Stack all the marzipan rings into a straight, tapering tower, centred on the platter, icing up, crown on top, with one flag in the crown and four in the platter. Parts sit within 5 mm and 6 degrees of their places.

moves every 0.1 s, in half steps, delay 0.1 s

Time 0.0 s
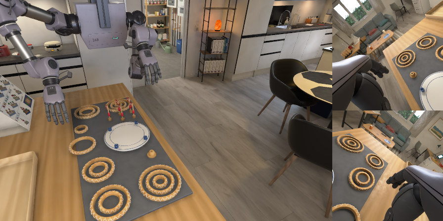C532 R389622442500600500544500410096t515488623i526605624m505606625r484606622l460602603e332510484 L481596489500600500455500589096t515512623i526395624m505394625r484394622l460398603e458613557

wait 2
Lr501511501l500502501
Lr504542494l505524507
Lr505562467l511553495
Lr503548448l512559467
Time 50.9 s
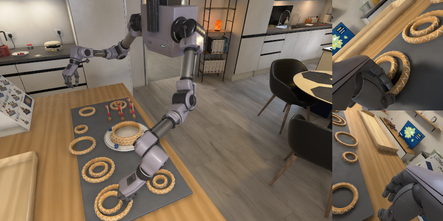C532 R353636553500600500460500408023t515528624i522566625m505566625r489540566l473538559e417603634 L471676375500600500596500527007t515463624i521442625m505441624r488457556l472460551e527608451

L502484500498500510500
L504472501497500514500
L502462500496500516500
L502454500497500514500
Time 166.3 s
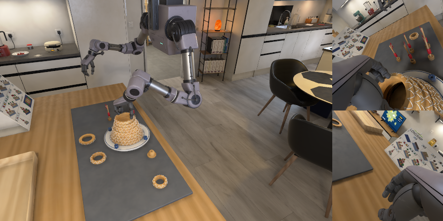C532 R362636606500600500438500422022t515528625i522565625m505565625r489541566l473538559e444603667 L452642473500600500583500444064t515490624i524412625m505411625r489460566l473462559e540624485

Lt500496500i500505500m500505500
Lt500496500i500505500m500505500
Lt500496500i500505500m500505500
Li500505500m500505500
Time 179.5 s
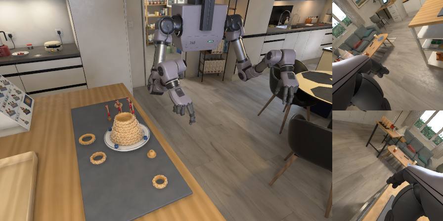C532 R535623443500600500567500426096t515488623i526606624m505607626r489541566l473538559e496624520 L669623498500600500496500600096t515512623i526397625m505394625r489460566l473462560e646621584

B490511566
B491511561
B492510556
B493509551
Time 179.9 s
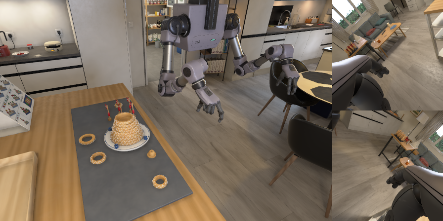C532 R562623448500600500580500439096t515488623i526606624m505607626r489541566l473538559e511624516 L685623526500600500478500598096t515512623i526397625m505394625r489460566l473462560e647621606

B493508548
B494507541
B495506536
B496505530
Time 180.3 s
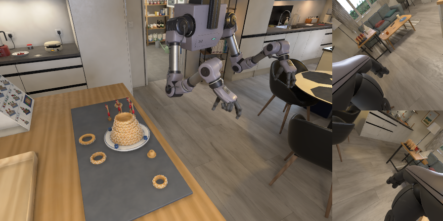C532 R581623453500600500587500450096t515488623i526606624m505607626r489541566l473538559e521624515 L692623546500600500466500594096t515512623i526397625m505394625r489460566l473462560e645621621

B497505524
B498504517
B498502512
hold
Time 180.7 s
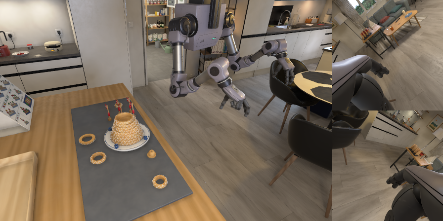C532 R589623457500600500589500455096t515488623i526606624m505607626r489541566l473538559e526624515 L695623556500600500461500592096t515512623i526397625m505394625r489460566l473462560e643621628

hold
hold
hold
hold
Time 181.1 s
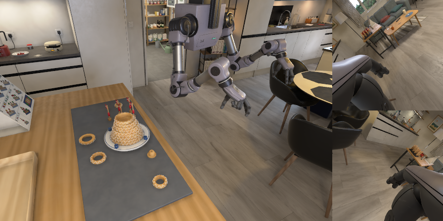C532 R589623457500600500589500455096t515488623i526606624m505607626r489541566l473538559e525624515 L695623556500600500461500592096t515512623i526397625m505394625r489460566l473462560e643621628

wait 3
R500502500 L500502500
R500508500e500508500 L500508500e500508500
R500516500e500516500 L500516500e500516500
R500522500e500524498 L500522500e500524500
R500528500e500528498 L500528500e502528500
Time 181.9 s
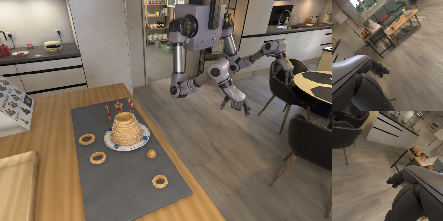C532 R589625457500600500589500455096t515488623i526606624m505607626r489541566l473538559e525627515 L695625556500600500461500592096t515512623i526397625m505394625r489460566l473462560e643624628

R500534500e500536500 L500534500e502536500
R500540500e500542500 L500540500e500542500
R500546500e500544502 L500546500e498544500
R500552500e499546506 L500552500e496546501
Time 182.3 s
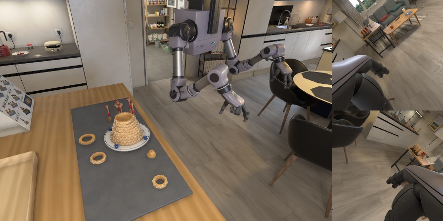C532 R589633457500600500589500455096t515488623i526606624m505607626r489541566l473538559e525635515 L695633556500600500461500592096t515512623i526397625m505394625r489460566l473462560e643632628

R500552500e499546506 L500552500e495546503
R500548500e499544504 L500548500e498544501
R500542500e500542500 L500542500e500542500
R500542500e500544500 L500542500e500544500
